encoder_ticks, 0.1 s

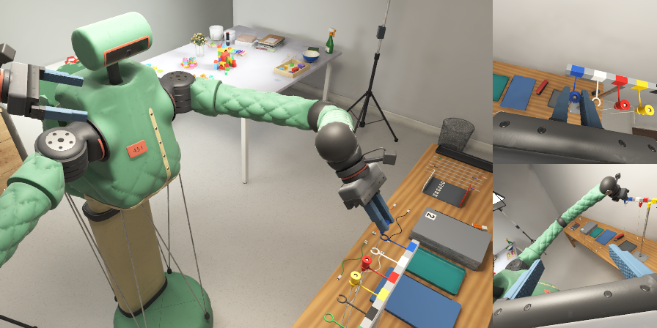R joints 70 65 8 137 -55 83 37, 347 -290 1696, 46 80 -39, 81 -55 -18, 110. L joints 87 22 -64 92 -132 92 55, 941 -8 1454, 69 -4 -72, -7 -100 0, 18. Torso joints 865. Camera 1033 -656 2061, -46 64 -61, 81 58 0
2846,2787,2144,3604,1424,2990,2464,110,3037,2300,1319,3095,550,3093,2678,18,865

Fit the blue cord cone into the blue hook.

2847,2787,2143,3604,1424,2989,2465,110,3036,2297,1317,3084,548,3086,2673,11,865
